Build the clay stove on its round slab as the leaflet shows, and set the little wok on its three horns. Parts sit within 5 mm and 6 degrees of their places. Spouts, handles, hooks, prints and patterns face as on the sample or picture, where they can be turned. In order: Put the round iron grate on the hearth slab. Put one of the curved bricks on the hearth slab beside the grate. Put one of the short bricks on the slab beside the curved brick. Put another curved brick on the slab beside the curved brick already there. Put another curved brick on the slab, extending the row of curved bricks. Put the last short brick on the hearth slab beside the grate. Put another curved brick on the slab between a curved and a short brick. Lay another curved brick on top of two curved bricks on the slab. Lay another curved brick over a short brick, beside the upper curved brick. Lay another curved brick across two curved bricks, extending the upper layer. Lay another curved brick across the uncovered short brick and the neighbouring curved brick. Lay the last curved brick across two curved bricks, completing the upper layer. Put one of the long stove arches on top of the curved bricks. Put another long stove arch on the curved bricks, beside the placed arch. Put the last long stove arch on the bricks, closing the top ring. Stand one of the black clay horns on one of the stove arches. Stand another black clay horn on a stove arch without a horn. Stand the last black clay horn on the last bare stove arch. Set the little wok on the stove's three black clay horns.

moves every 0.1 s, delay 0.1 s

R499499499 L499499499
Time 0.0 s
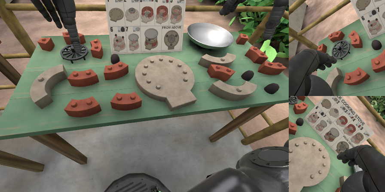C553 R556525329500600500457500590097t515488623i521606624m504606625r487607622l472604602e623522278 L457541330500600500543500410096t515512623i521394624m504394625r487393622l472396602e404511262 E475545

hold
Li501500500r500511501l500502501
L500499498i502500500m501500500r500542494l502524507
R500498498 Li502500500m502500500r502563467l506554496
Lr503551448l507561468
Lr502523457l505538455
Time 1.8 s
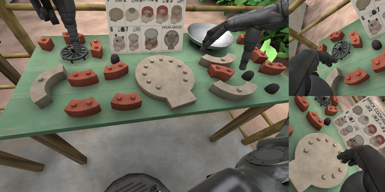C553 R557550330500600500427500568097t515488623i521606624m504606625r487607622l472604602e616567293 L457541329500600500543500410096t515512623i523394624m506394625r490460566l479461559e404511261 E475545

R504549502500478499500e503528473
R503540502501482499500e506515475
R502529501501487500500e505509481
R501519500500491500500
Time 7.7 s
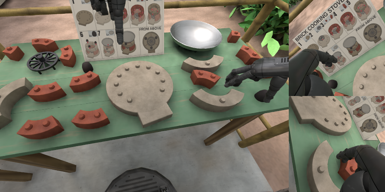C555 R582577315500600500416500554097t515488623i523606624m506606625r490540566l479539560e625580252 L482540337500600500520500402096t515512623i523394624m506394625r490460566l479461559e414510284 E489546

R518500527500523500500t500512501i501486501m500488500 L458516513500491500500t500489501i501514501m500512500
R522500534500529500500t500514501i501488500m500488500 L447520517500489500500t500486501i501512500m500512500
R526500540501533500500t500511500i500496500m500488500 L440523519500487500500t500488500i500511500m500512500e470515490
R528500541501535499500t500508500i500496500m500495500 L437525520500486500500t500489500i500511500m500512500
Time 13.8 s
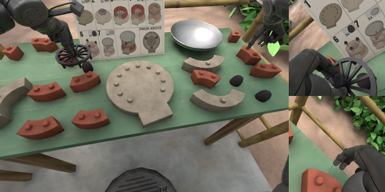C555 R634586392500600500593500536064t515507624i524586626m506586625r490540566l478539560e596525304 L431575356499600500525500403013t518467624i518436626m504443625r490457556l478458551e386532271 E489546

L570500479500531499500e516502515
L571500479500532499500t497465483i502526489e519501517
L570500479500531500500e523501519
L570501479500531500500t495465483e528503522
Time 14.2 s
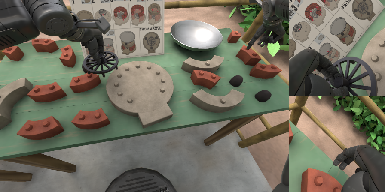C555 R634586392500600500593500536064t515507624i524586626m506586625r490540566l478539560e596525304 L462576348500600500479500402012t520467624i517436626m505444624r489457556l478458551e391533277 E489546

L570501479500531499500e530504522
L563504481500528499500e529506520
R499498498 L554506484500524499500t494465483e528508518
L538511488500517499500e521511513
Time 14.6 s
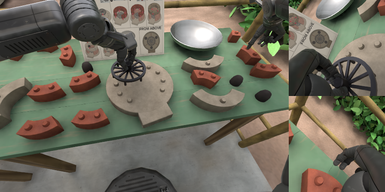C555 R634586392500600500593500536064t515507624i524586626m506586625r490540566l478539560e596525304 L488578340499600500443500418012t519467624i517437626m505443625r489457556l478458551e401534284 E489546

L523513492500511499500e513511508
L509510495t494465483e507507504
L502503498
hold
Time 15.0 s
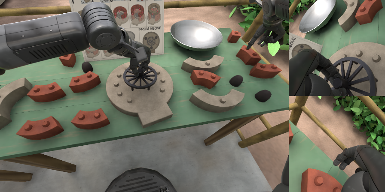C555 R634586392500600500593500536064t515507624i524586626m506586625r490540566l478539560e596525304 L496582338500600500432500426013t515468624i517437626m504442625r489457556l478458551e407538288 E489546

L499498499500500500500
Li502523490m501518490
Lt509464484i502520492m500518491
L500499498500501499500t515464484i502516493
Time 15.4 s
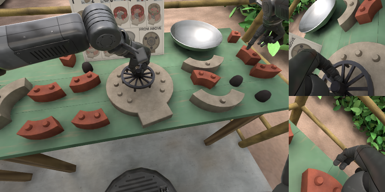C555 R634586392500600500593500536064t515507624i524586626m506586625r490540566l478539560e596525304 L496583338500600500432500426009t497469622i518446623m508442624r489457556l478458551e407538288 E489546

L501503498501504497500t522464485i502510495m498517491
L502507498502505496500t523462485i500512494m502518491
L501510499502505497500t518463485i498516493
L500510499t515465485i497518492
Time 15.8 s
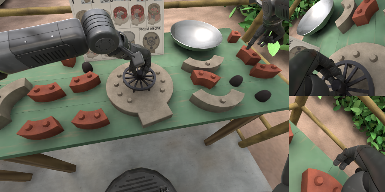C555 R634586392500600500593500536064t515507624i524586626m506586625r490540566l478539560e596525304 L497585338504600501429503430009t501466622i523444624m507441625r489457556l478458551e406540288 E489546

L499509499t515464484i499517492
L499505498t519462484i500514493m496516492
Lt523461484i498512495m495519491
hold
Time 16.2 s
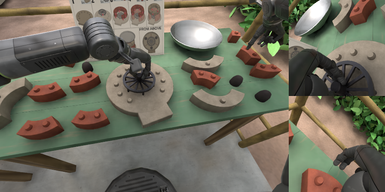C555 R634586392500600500593500536064t515507624i524586626m506586625r490540566l478539560e596525304 L497589338504600502428504431003t495464620i522450622m510442625r489457556l478458551e405544288 E489546

L499500499500500500500
hold
hold
L499498499500500500500
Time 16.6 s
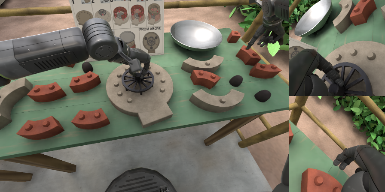C555 R634586392500600500593500536064t515507624i524586626m506586625r490540566l478539560e596526305 L497589338505600502428505431003t491466620i518452623m507444625r489457556l478458551e405544288 E489546

hold
hold
hold
hold
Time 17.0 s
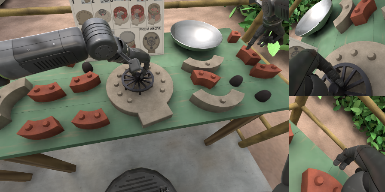C555 R634587392500600500593500536064t515507624i524586626m506586625r490540566l478539560e596526304 L497588338506600502428505431002t491465619i518452622m507444625r489457556l478458551e405544287 E489546

L500500498t520474494i501508496m498512494
Lt505494500i501501499m499503499
Lt501501500i500499500m500499500
Lt501501500i499497501
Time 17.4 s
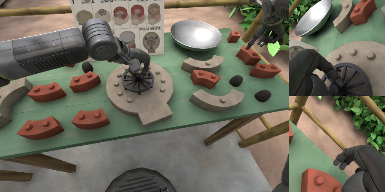C555 R634586392500600500593500536064t515507624i524586626m506586625r490540566l478539560e596526305 L497589338506600502428505431003t489466619i519453622m507443625r489457556l478458551e405544287 E489546

Lt502502500i499497501m501498500
Lt503502501i499496501m500498500
Lt512506503i500487502m500493500r500501502l500501501
Lt522511505i502477502m499489500r500502506l501502505
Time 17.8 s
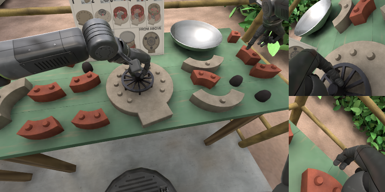C555 R634586392500600500593500536064t515507624i524586626m506586625r490540566l478539560e596526305 L497589338505600502428505431009t488469619i518450622m508440625r489457556l478458551e405544288 E489546

Lt523514504i503476502m500487500r500501504l500501503
Lt522512503i504484502m499491500r501503504l501502505
Lt512505501i502494501r501502504l501501504
Lt503499501i502499501
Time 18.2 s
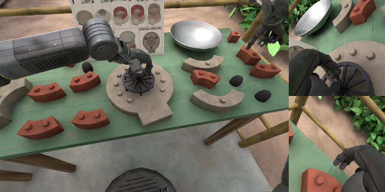C555 R634586392500600500593500536064t515507624i524586626m506586625r490540566l478539560e596526304 L497589338505600502428505431043t515484624i522425625m507426625r490460561l478460556e405544288 E489546

Lt498497500r500500502
L499499499500500501500r500499501l500500502
L498500500t498498500r500499501
L498500500500500502500r500499501
